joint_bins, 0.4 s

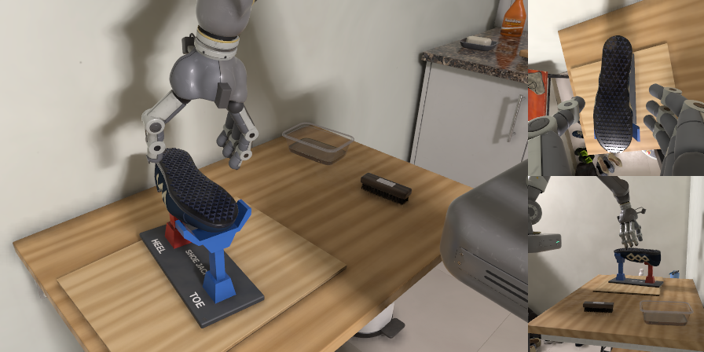R joints -48 18 -17 115 -6 36 122, 530 292 250, 28 11 -95, -18 -97 -17, 104, tips 0 -65 176, 30 62 178, 0 63 178, -30 63 178. Torso joints 783. Base. Camera -90 613 588, 70 -52 -49, -60 -80 -1

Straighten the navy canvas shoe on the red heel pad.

126 137 127 126 129 122 133 153 128 134 128 128 124 128 128 124 128 128 124 128 128 128 128 128
